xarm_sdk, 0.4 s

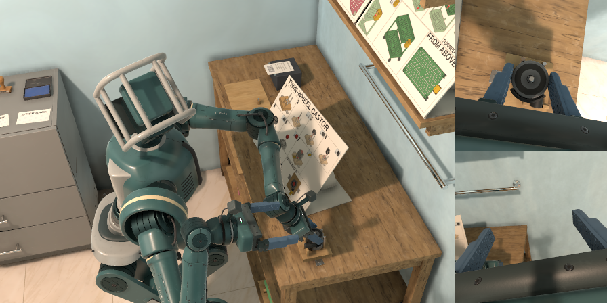R 381 -339 427, 95 25 -17, 27 -95 13, 110. L 505 -100 76, 60 11 -80, 18 -98 0, 49. Base. Camera 294 -1167 1436, -3 73 -68, 100 -1 -5
right.set_servo_cartesian([380.8, -338.8, 427.3, 143.3, -77.8, 52.1])
right.set_gripper_position(850)
left.set_servo_cartesian([505.5, -99.9, 76.1, -179.9, -37.3, 10.6])
left.set_gripper_position(378)
base.move(0.0, 0.0, 0.0)

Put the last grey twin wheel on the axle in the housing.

right.set_servo_cartesian([380.8, -338.7, 427.6, 143.3, -77.8, 52.1])
left.set_servo_cartesian([505.3, -100.1, 76.4, -179.9, -37.3, 10.6])
left.set_gripper_position(478)
base.move(-0.1, -0.1, 0.0)
